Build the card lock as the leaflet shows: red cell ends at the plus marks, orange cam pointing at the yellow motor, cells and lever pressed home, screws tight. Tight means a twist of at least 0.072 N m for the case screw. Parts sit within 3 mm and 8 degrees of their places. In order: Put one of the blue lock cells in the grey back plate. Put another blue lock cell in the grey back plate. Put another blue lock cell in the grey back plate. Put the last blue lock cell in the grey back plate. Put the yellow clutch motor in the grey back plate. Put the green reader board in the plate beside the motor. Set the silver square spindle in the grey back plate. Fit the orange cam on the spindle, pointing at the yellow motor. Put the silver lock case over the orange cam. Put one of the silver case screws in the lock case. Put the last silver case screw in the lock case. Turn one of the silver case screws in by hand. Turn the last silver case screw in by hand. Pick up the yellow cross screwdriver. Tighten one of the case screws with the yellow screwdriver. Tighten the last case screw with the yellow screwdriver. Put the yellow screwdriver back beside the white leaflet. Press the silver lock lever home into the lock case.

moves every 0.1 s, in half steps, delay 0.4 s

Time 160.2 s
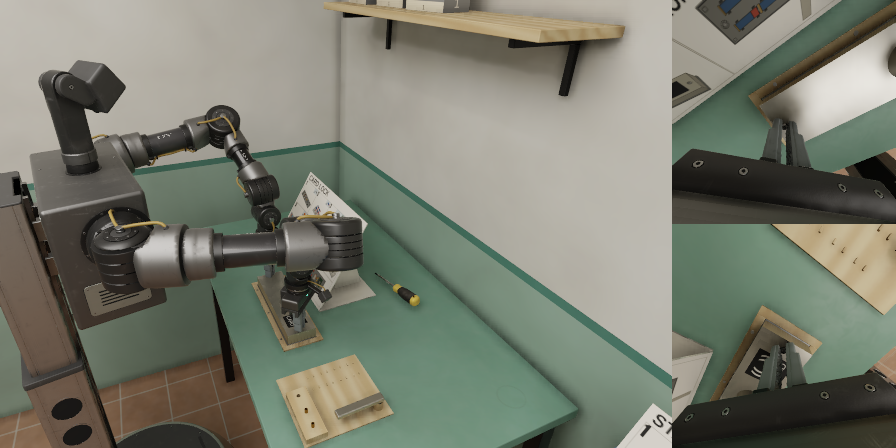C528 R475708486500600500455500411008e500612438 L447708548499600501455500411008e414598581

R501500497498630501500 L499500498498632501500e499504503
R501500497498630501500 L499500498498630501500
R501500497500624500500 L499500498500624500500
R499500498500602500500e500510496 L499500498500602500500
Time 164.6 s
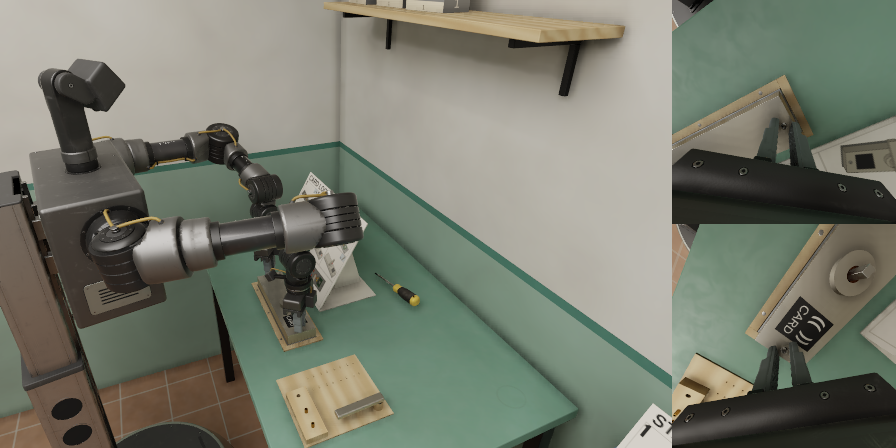C528 R475707486500600500515500599016e498602442 L448708548500600500517500599016e410613588

R500500500500498500500
hold
hold
R500500500500508500500 L499500498500508500500
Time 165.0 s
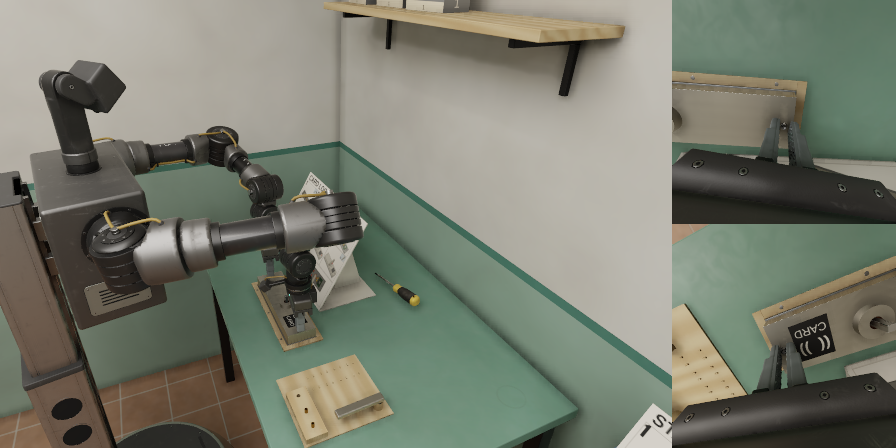C528 R475708486500600500471500596008e498602443 L447708548500600500473500596008e410616589

R500500500500542500500 L499500498500542500500
R500500500500582500500 L499500498500582500500
R500500500500612500500 L499500498500612500500
R500500500500622500500e503512492 L499500498500624500500e507472495
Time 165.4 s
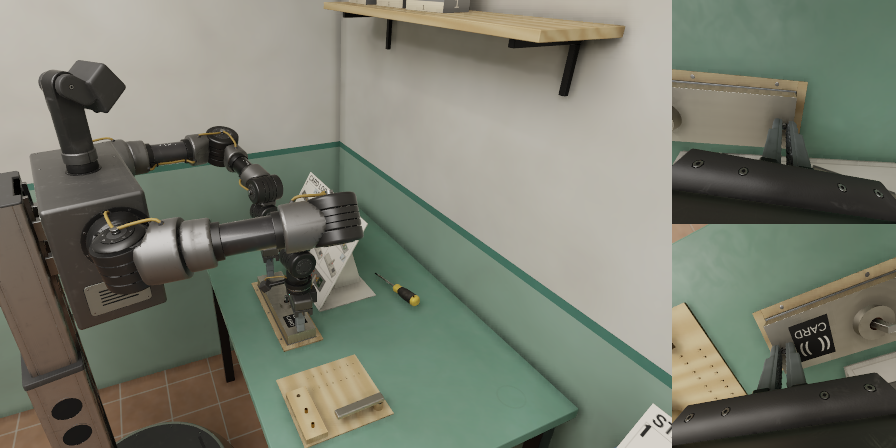C528 R475708486500600500471500596008e498602443 L447708548500600500472500596007e410616589

R500500500500628500500 L500500500500628500500
R500500500500628500500 L500500500501628502500
R500500500500630500500e503512492 L500500500501630502500e508472488
R500500500500630500500 L500500500500630500500
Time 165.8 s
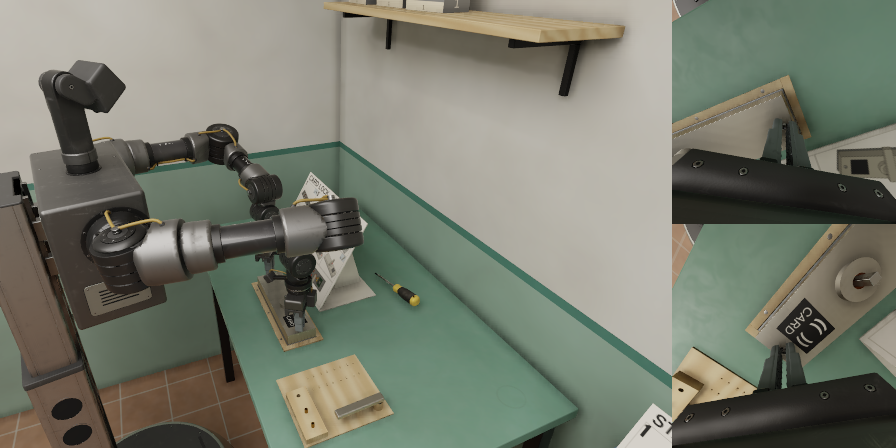C528 R475708486500600500528500596008e499604442 L447708548501600500529500596007e410614588

R500500500500632500500 L500500500500632500500e510466483
R500500500500630500500 L500500500500630500500
R500500500500630500500 L500500500500630500500
R500500500500630500500e500510494 L500500500500630500500e509470481
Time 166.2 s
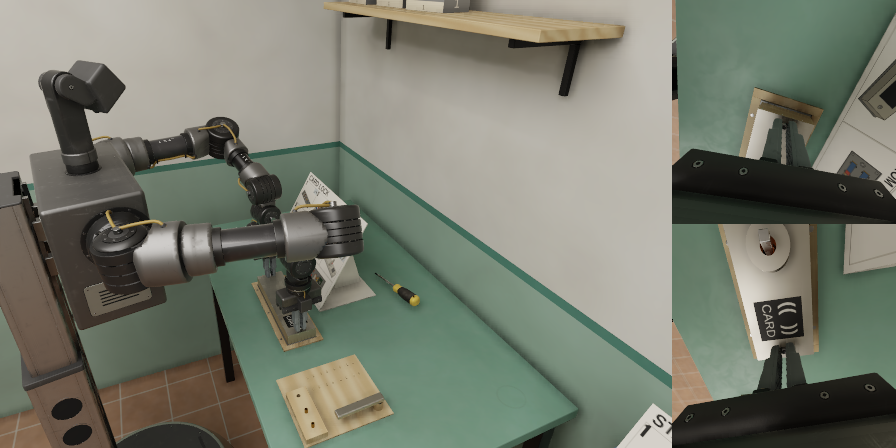C528 R475708486500600500592500540008e499607440 L447708547500600500592500538007e412608587

R502500499500630500500 L500500500500630500500
R502500499499630498500 L500500500499628498500e505482487
R502500499499630498500 L500500500499630498500e503490492
R502500499500628500500 L500500500500628500500e499502503
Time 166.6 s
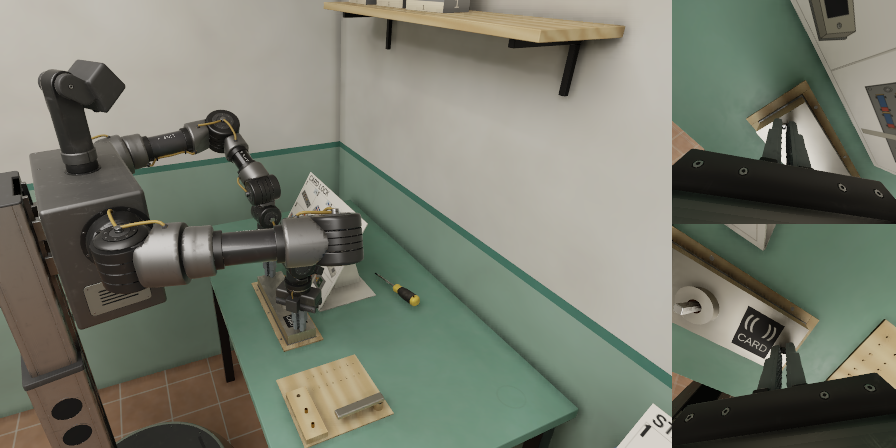C528 R475708486500600500588500453008e499610439 L447708548499600500588500452007e413602584

R502500499500630500500 L500500500500630500500
R502500499500630500500 L500500500500630500500e499504503
R502500499500632500500e500492504 L502500499500632500500
R502500499500630500500 L502500499500630500500e499504503
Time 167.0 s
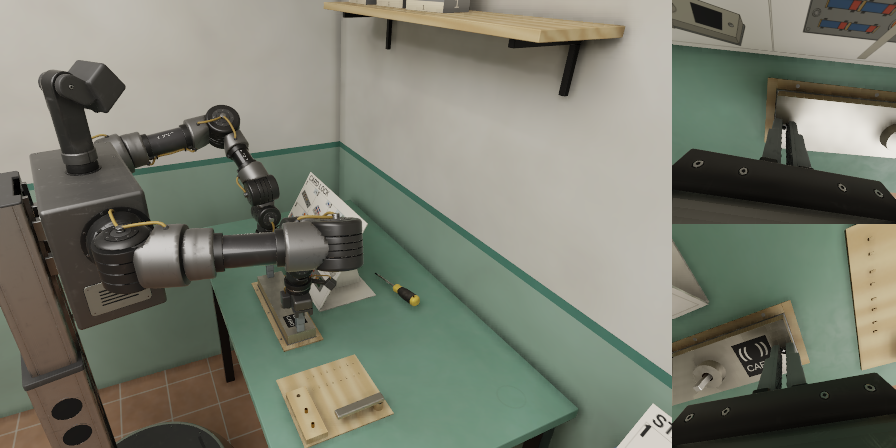C528 R475708486500600500520500402008e500612438 L447708548500600500519500402007e414598581

R502500499498628501500 L502500499498628501500
R502500499498628501500e500506500 L502500499498628501500e498506505
R502500499500630500500 L499500498500630500500
R502500499499630498500e500488504 L499500498500628500500e499504503
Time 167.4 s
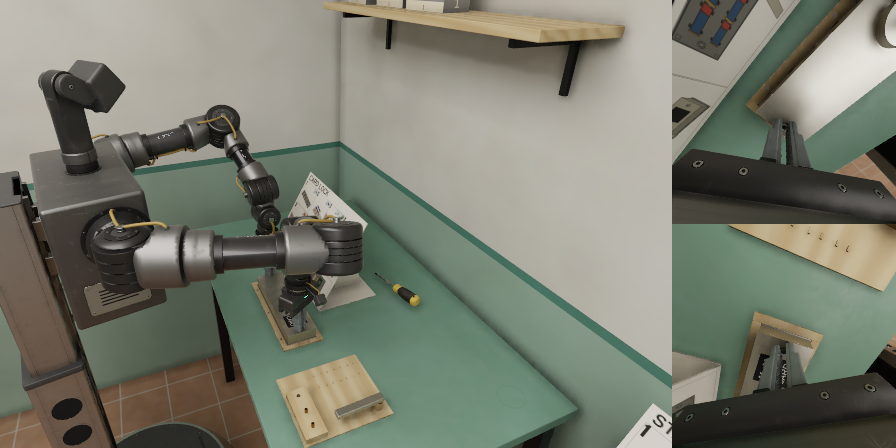C528 R475708486500600500436500423008e500614437 L447708548500600501435501424008e415598581

R502500499500632500500 L499500498500630500500
R501500497500626500500e500498500 L499500498500626500500
R500500500500604500500 L499500498500606500500
R499500498500572500500 L499500498501574502500
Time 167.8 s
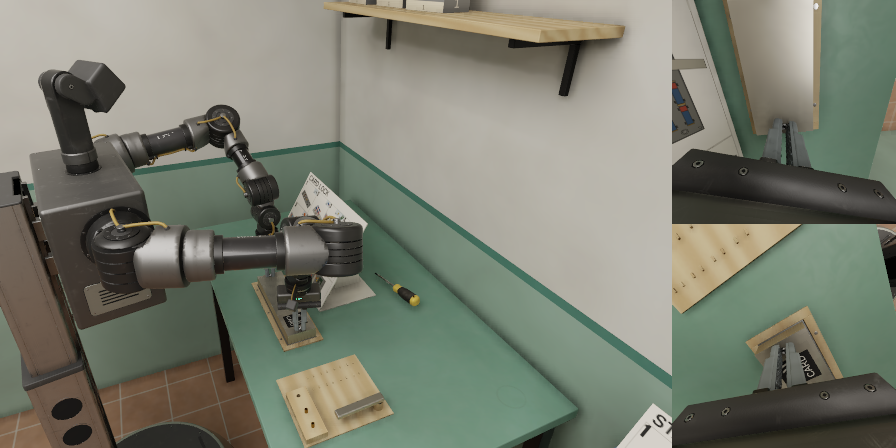C528 R475708486500600500400500500008e500614437 L447708548500600500400500501007e414598581

R500500500500540500500 L499500498501540502500
hold
hold
hold
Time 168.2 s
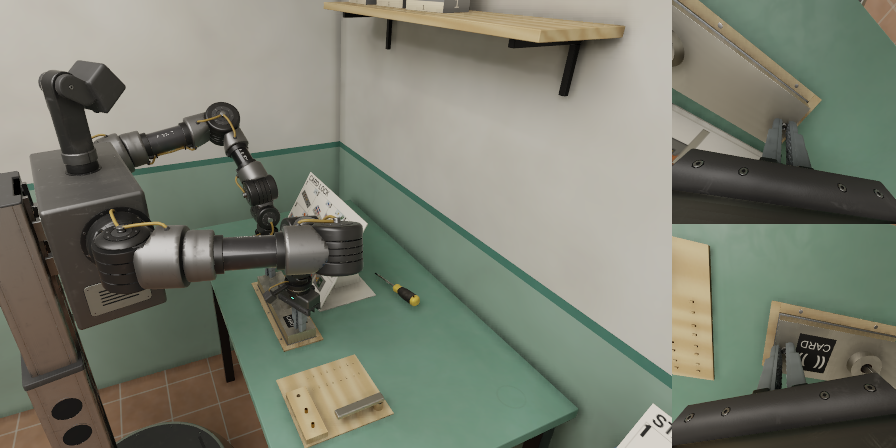C528 R475708486500600500429500570008e500614437 L447708548501600500430500571008e415595579

R500500500500500500510 L499500498500500500510
R500500500500500500508 L499500498498500501508
hold
R499500498 L500500500500498500500
R499500498500476500500 L501500502500476500500
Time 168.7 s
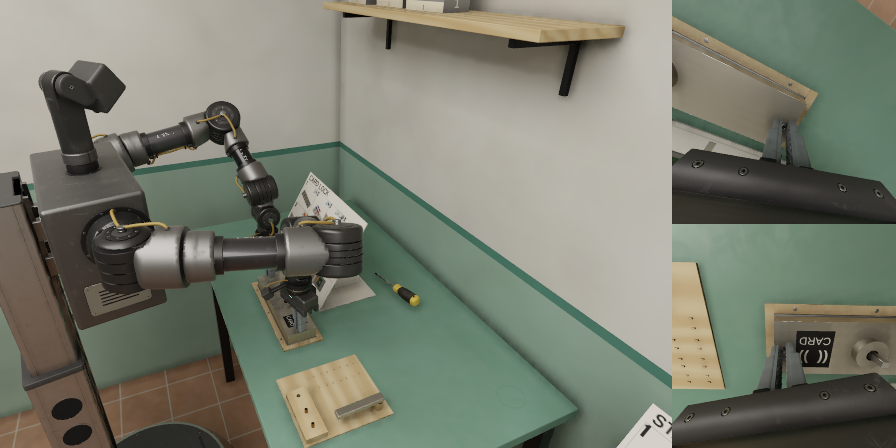C528 R475708486500600500438500578008e500614437 L447708548500600501439500579008e416594578

R500500500500436500500e500488504 L500500500500436500500
R500498500500400500500 L500500500500400500500
R500498500500382500500 L499500503502380499500
R500500500500374500500 L499498503500374500500
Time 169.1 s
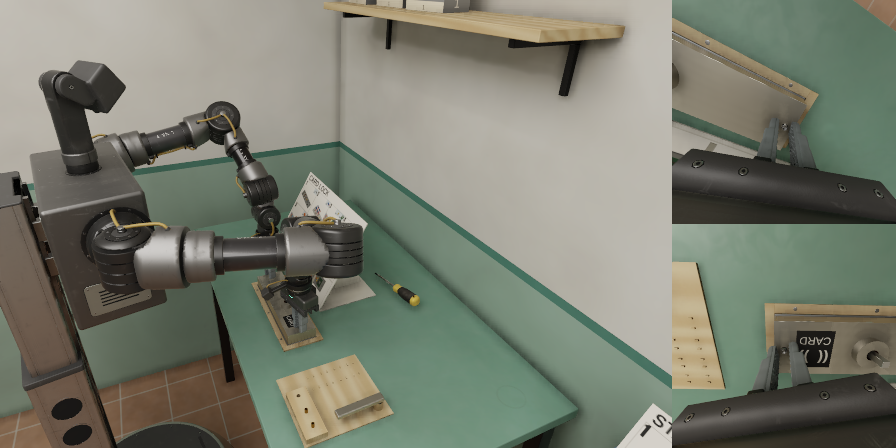C528 R475708486500600500438500578016e500614437 L447708547500600500439500579016e416595578

R500500500500370500500e499482509 L500500500500370500500
R500500500500370500500 L502500499500370500500
R500500500500370500500 L500500500500370500500
R498500501500370500500 L497500499500370500500
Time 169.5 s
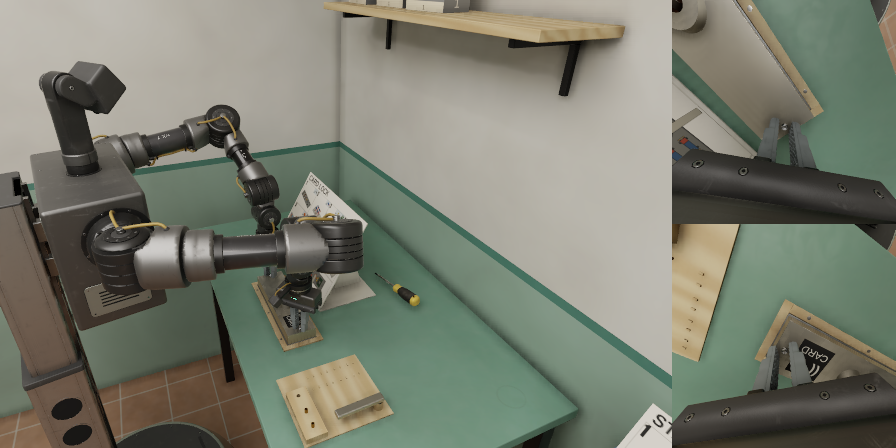C528 R475708486500600500405500532016e500612437 L447708548500600500406500533016e414598581

R498498501500370500500e498482510 L499500498502370499500
R500498500500368500500 L500500500502370499500e496524510
R500500500500370500500 L500500500500370500500
R500500500502368499500 L500500500500368500500
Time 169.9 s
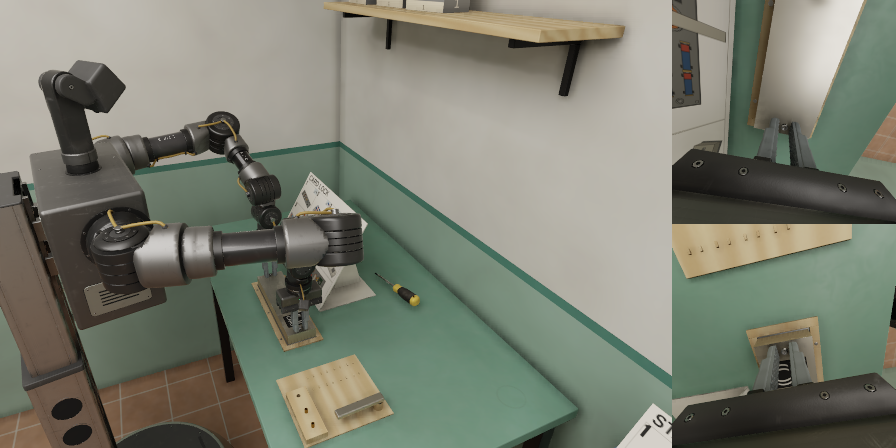C528 R475708486500600500415500447016e499610439 L447708548500600500415500448016e413605585

R500500500500368500500 L499502498500368500500
R500498500500370500500e497480508 L500500500500370500500e497518503
R500500500500370500500 L500500500500370500500e500500500
R498500501500370500500 L500498500500370500500
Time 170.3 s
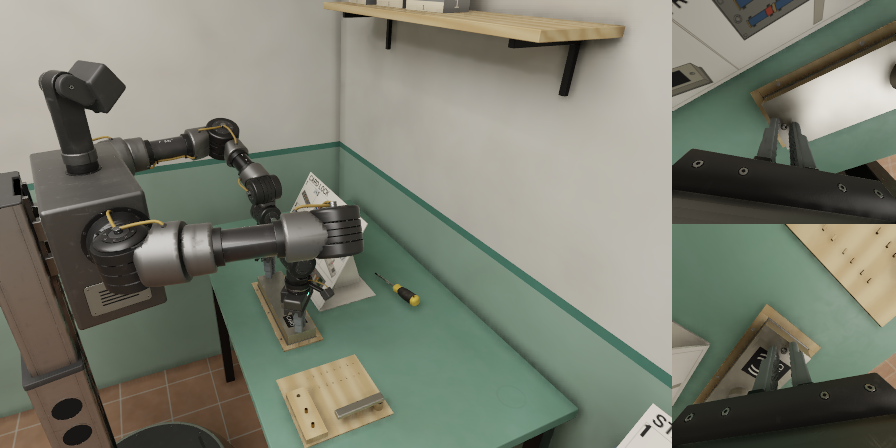C528 R475708486500600499488499401016e499606441 L447708548500600500486500401016e411610587

R500500500500370500500 L500498500500370500500e502494499
R499500498500370500500e499500498 L498500501500370500500
R500498500500370500500 L500500500500370500500e502498499
R500498500500370500500e502502495 L499500498500370500500e500500500
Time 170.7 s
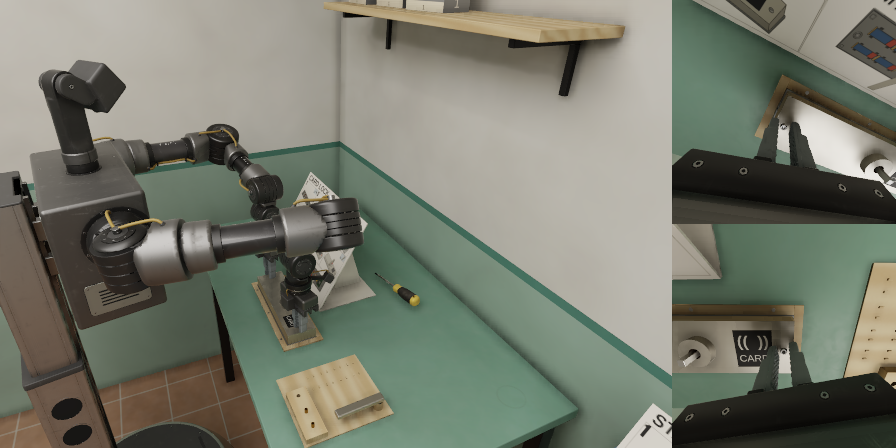C528 R475708486500600500570500428016e498603442 L447708548500600500569500427016e410614588

R500498500500370500500 L500498500500372500500
R499502498501370502500 L500500500500370500500e500502500
R500500500500370500500e502504495 L500500500500370500500e500500500
R500500500500370500500 L500500500500370500500e505494496
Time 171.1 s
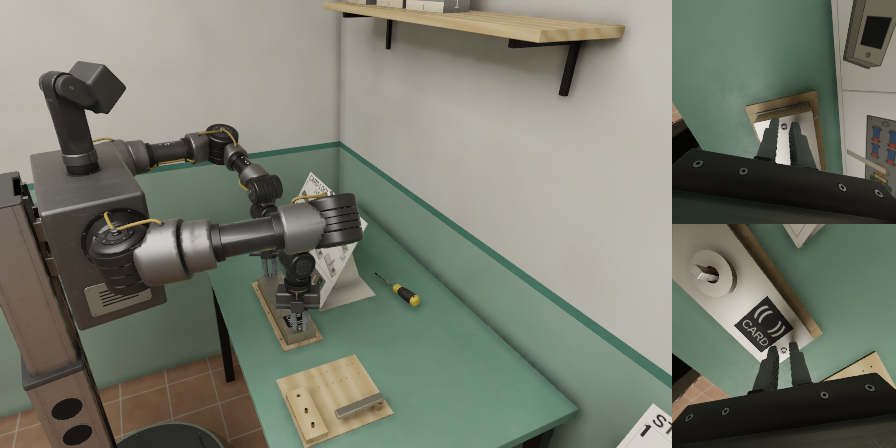C528 R475708486500600500600500509016e498602443 L447708548500600500600500508016e410614589

R500500500500370500500 L500500500500370500500e498500501
R500500500500384500500 L500500500500382500500
R498498501500408500500 L500500500498408501500
R500500500498444501484 L500500500498444501484
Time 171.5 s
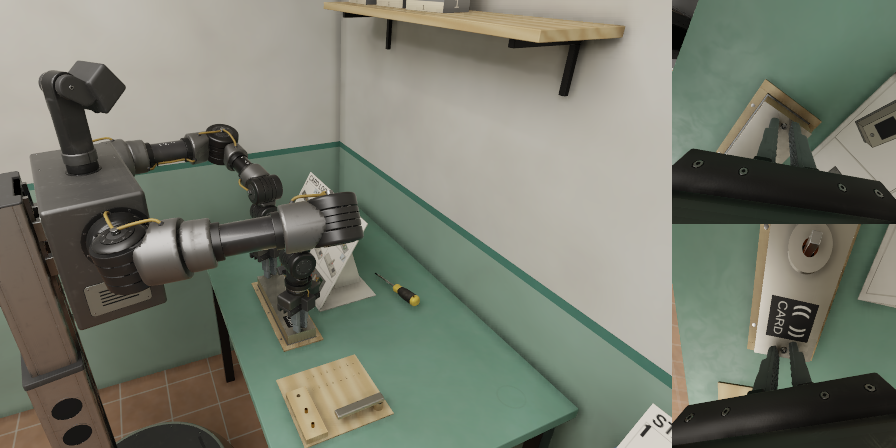C528 R475708486500600500556500583016e498602442 L447708548501600500557500582016e410614588

R500500500500474500500 L498500501500476500500
hold
L499500498500500500500
R499500498500524500500 L499500498500522500500e503486497
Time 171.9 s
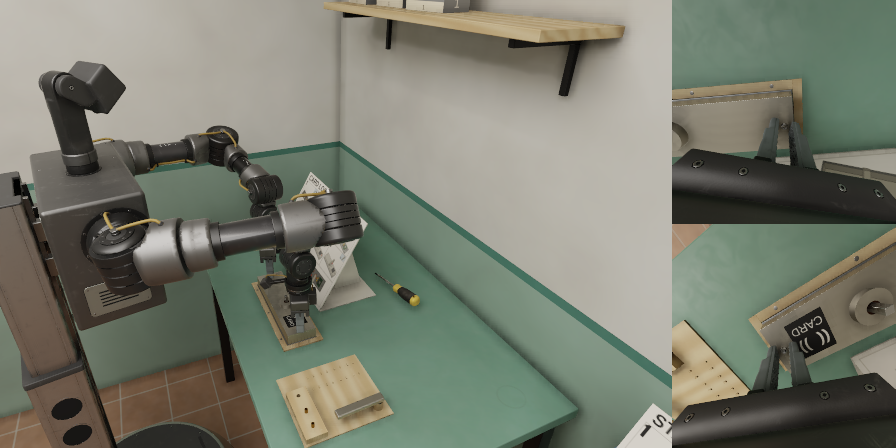C528 R475708486500600500482500598016e498601443 L448708548500600500483500599016e410616589

R499500498500564500500 L499500498500562500500
R499500498500600500500 L499500498500600500500
R500500500500618500500 L499500498500620500500
R500500500500626500500e503510492 L500500500500626500500
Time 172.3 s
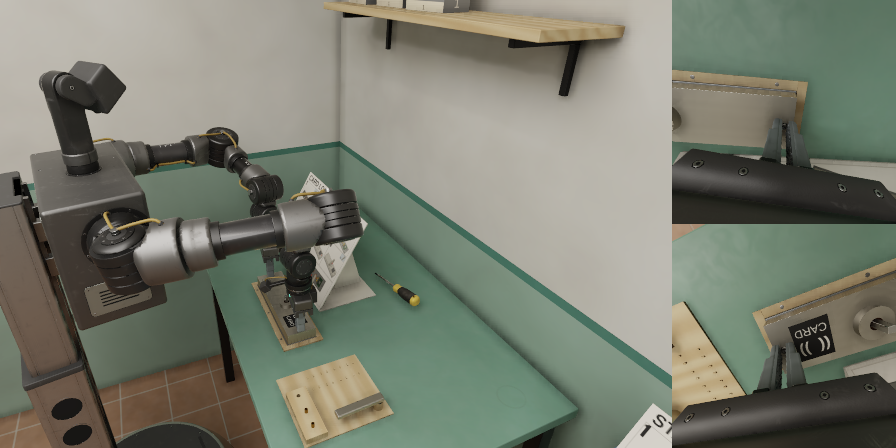C528 R475708486500600500470500595008e498601443 L447708548500600500472500596008e410617589

R500500500500628500500 L500500500500628500500e507472491
R500500500500630500500 L500500500500630500500
R500500500500628500500 L500500500500630500500
R500500500500632500500 L500500500500630500500e510468483
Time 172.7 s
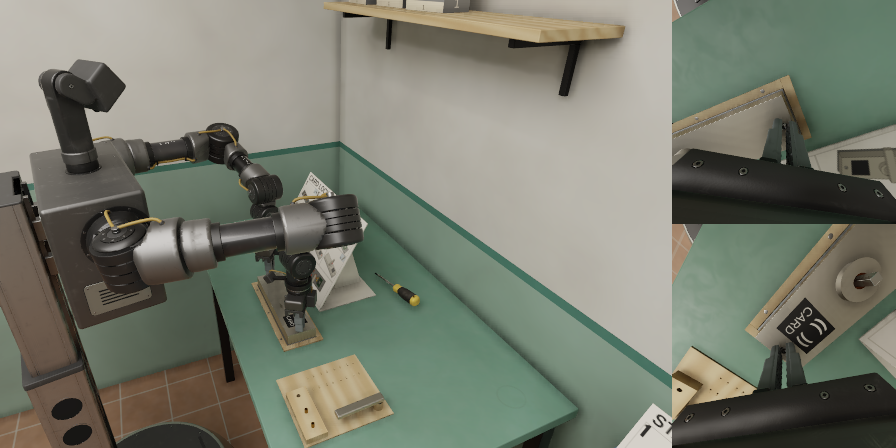C528 R475708486500600500528500596008e498603442 L447708548500600500529500596008e410613588

R500500500500632500500 L500500500500630500500
R500500500502630499500e501512493 L500500500500630500500
R500500500500630500500 L500500500500630500500
R500500500500630500500 L500500500499630498500
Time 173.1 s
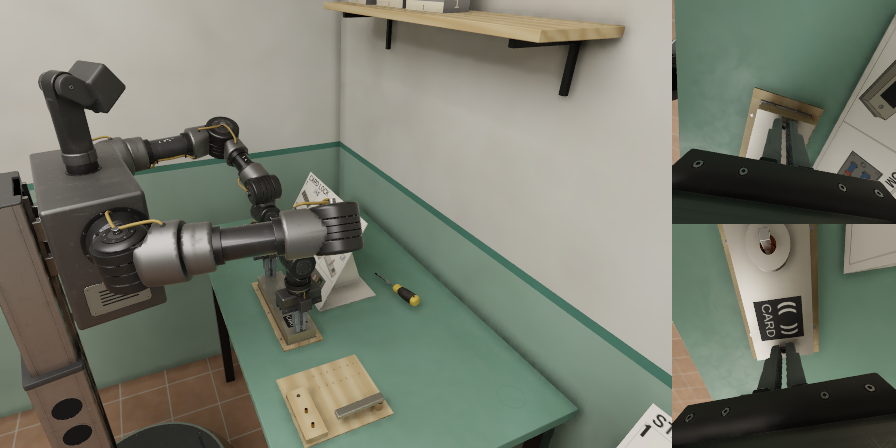C528 R475708486500600500591500540008e499606441 L447708547500600499592500538008e412608586

R502500499500628500500 L500498500499630498500
R502500499500630500500e501510497 L500498500499630498500e504484490
R502500499500630500500 L500500500500630500500e502490495
R502500499499630498500 L500500500500628500500e501498497
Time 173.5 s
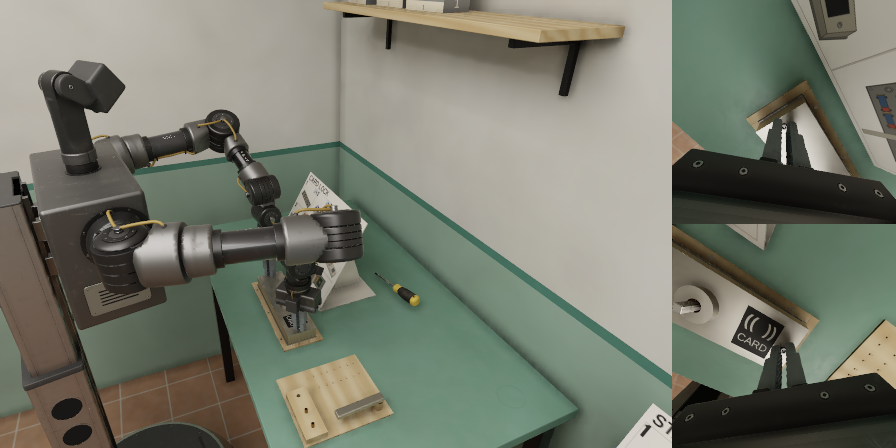C528 R475708486500600500589500454008e499609439 L447708547499600500588501452008e414602583

R502500499499632498500 L502500499500630500500e499504503
R502500499500630500500 L502500499500630500500
R502500499500632500500 L502500499500632500500e499502503
R502500499500628500500e500490504 L502500499499630498500
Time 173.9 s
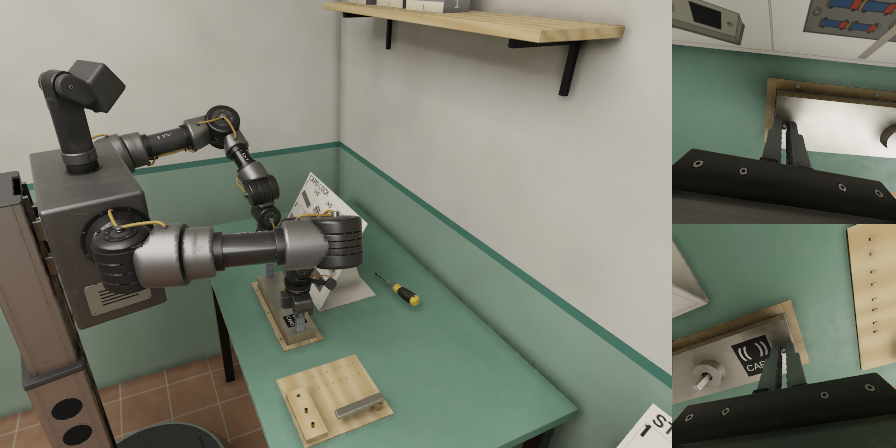C528 R475708486500600500521500402008e500611438 L447708548500600500519500402008e414598581

R502500499500630500500 L502500499499630498500e499502503
R501500497498632501500 L502500499500630500500e499500503
R501500497498632501500 L501498497500630500500e498508505
R501500497500630500500 L501498497500630500500
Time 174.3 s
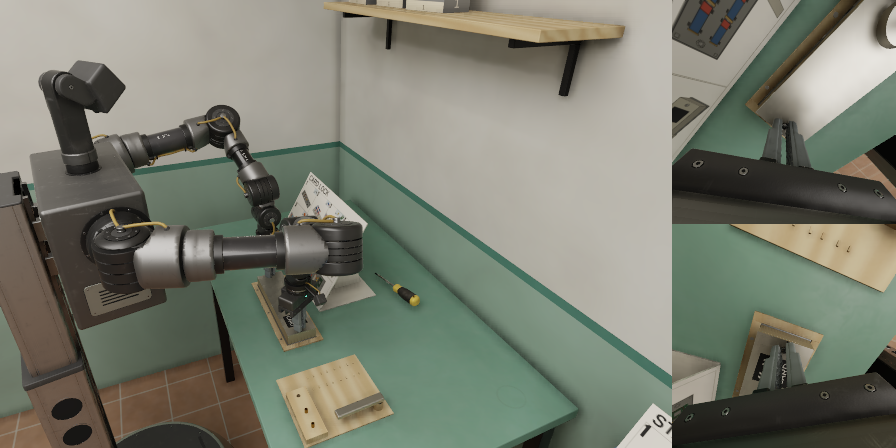C528 R475708486500600500437500422008e500614437 L447708548499600500436500423008e415598580

R501500497500630500500e500508496 L499500498500632500500
R501500497500616500500 L499500498500616500500
R499500498500590500500 L499498498500590500500
R499500498500556500500e500496500 L499498498500556500500
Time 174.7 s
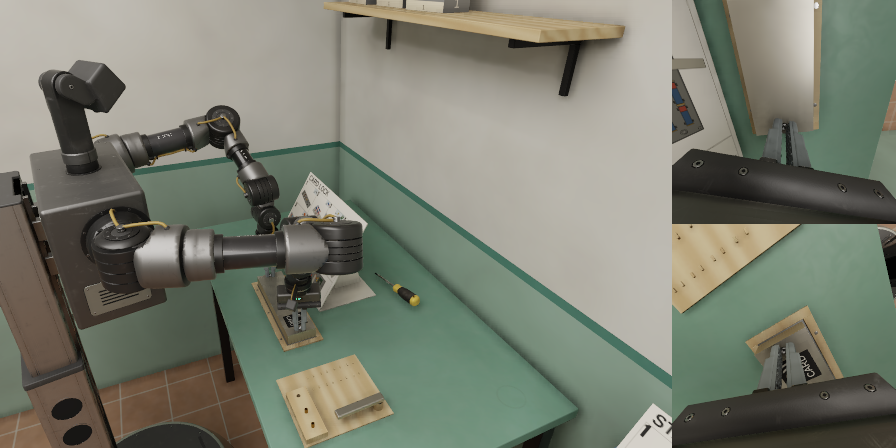C528 R475708486500600500400500500008e500614437 L447708548500600501400500501008e414599581

R499500498500526500500 L499498498500526500500
hold
hold
R499500498500500500510 L499498498500500500510
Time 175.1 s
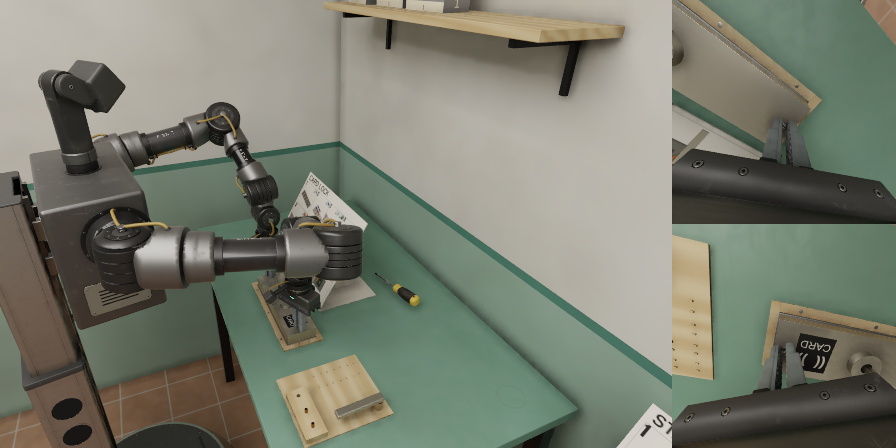C528 R475708486500600500429500570008e500616436 L447708548501600500430500571008e415595579

R499500498500500500508 L499498498500500500508
hold
hold
R500500500500492500500 L499500503500494500500
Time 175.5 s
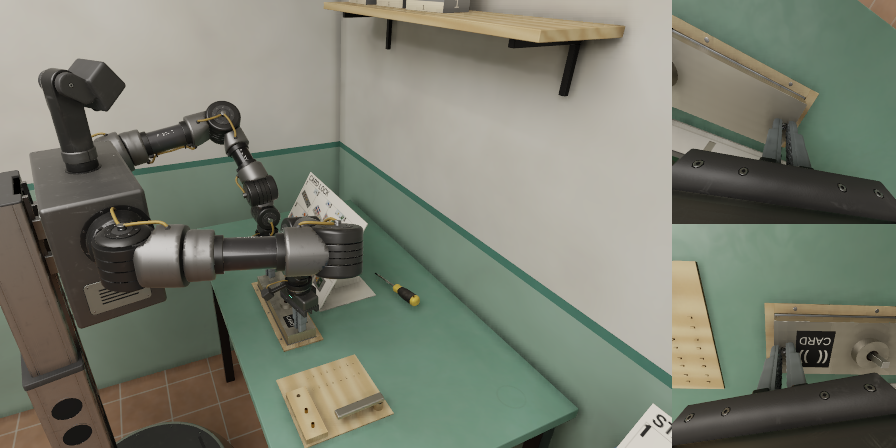C528 R475708486500600500437500578008e500615436 L447708548501600500438500579008e416594578

R501500502500458500500 L499502503500458500500
R501498502500418500500 L498502501500418500500
R498498501500388500500e499484509 L500500500500388500500
R499500498500376500500 L500498500500376500500
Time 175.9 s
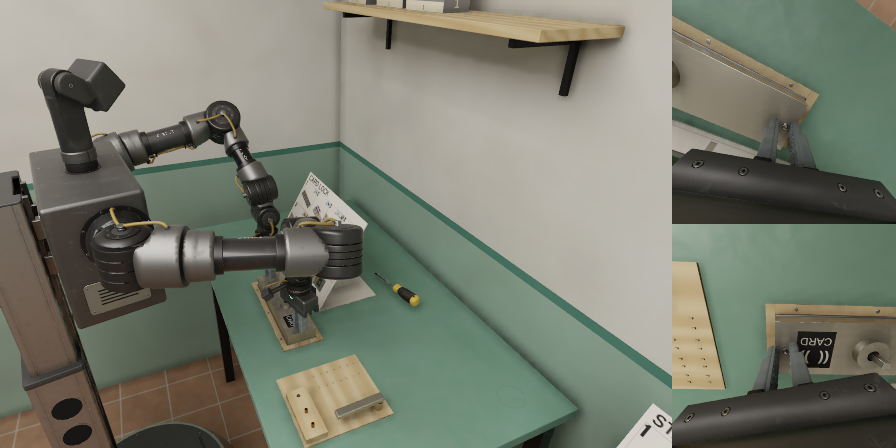C528 R475708486500600500437500578016e500615436 L447708547501600500438500579016e416594578

R500500500500372500500 L500500500500372500500
R500498500499370498500e500486511 L500500500500370500500
R500498500499372498500 L500500500500372500500
R500498500500372500500e499484507 L500500500500372500500
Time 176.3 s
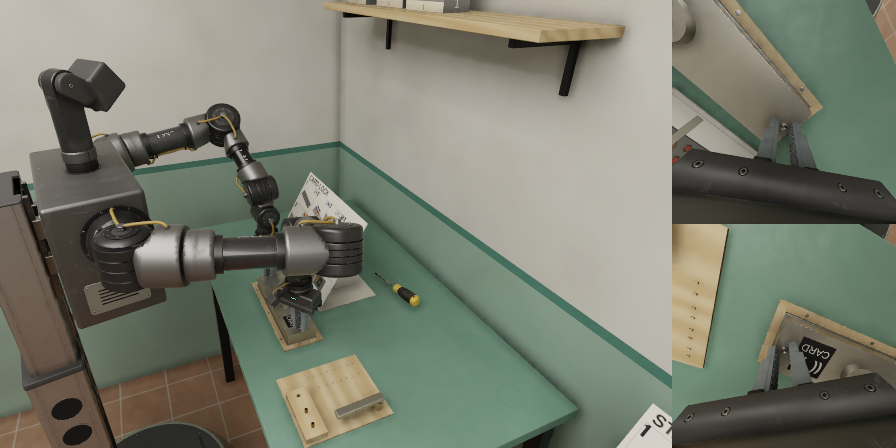C528 R475708486500600500409500540016e500613437 L447708548500600501409500542016e415597580

R500500500500370500500 L500500500500370500500
R500500500500370500500e498480510 L499500498500370500500
R500500500500370500500 L500500500500370500500
R500500500500370500500 L498500501500372500500e494524511
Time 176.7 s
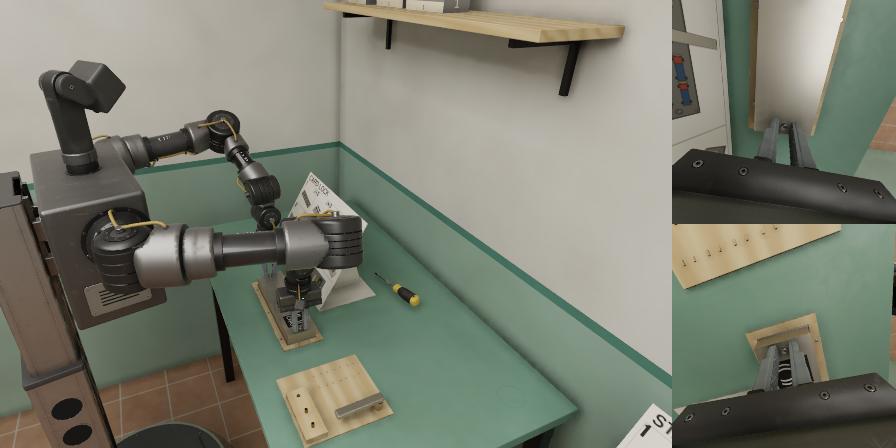C528 R475708486500600500410500456016e499611438 L447708547500600500409500458016e413603584

R500498500500372500500 L500500500500372500500
R500498500500370500500 L500500500500370500500
R500500500500370500500e497484508 L500500500502370499500e496514502
R500500500500372500500 L498500501501372502500e500504500
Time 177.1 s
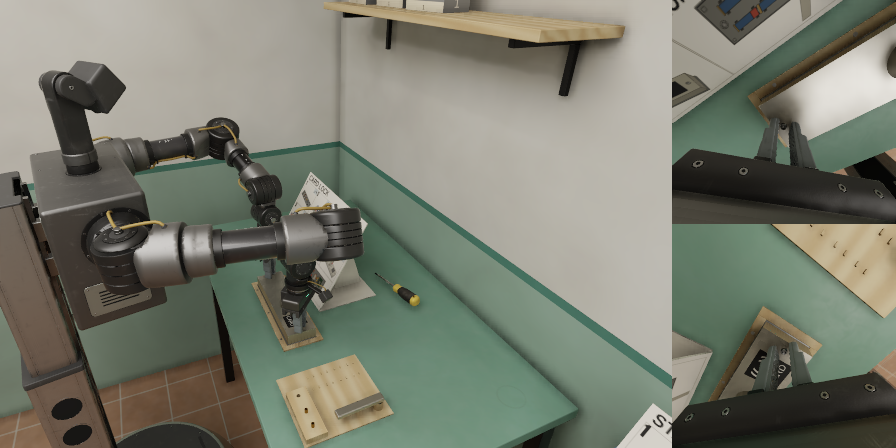C528 R475708486500600500478500402016e499607440 L447708547500600500476500403016e411610587

R498500501500370500500 L500500500500370500500e502502499
R497500499500372500500 L500500500500372500500e502498499
R500500500500370500500 L499498498500370500500
R502498499500370500500e502504495 L500498500500370500500e504494498
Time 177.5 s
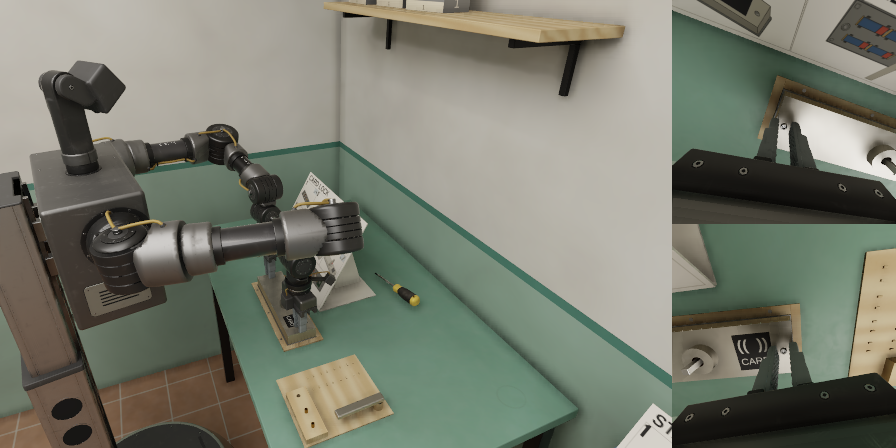C528 R475708486500600500561500421016e499605441 L447708548500600500560500420016e410614588

R500500500500370500500 L500500500500370500500
R500500500500372500500 L502500499500372500500e503492497
R500500500500370500500 L499500498500370500500e503498497
R498498501500370500500e502506495 L498498501500370500500e499498503
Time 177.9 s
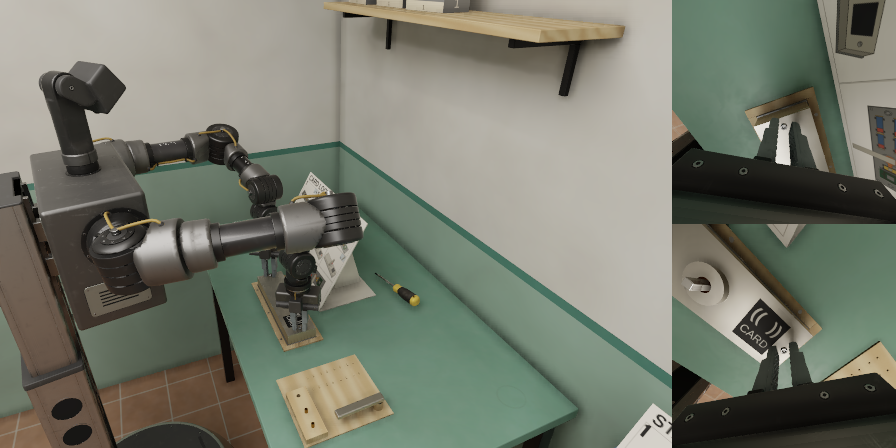C528 R475708486500600500600500497016e498602443 L447708547500600500600500495016e410614588

R498500501500368500500 L498500501500368500500e502500499
R499502498500374500500 L500502500500374500500
R502498499500396500500 L502498499500396500500
R500498500500426500484 L498500501498426501484e499512503
